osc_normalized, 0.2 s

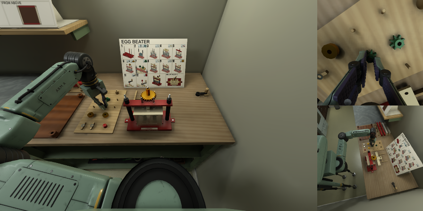R 633 307 37, 0 0 -100, 85 -52 0, 13. Base. Head 0 48. Camera 235 0 474, 67 0 -74, 0 -100 0

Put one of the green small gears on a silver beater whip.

[0.000, -0.003, 0.050, 0.000, 0.000, 0.000, 1.00, 0.000, 0.000, 0.000, 0.000, 0.000]
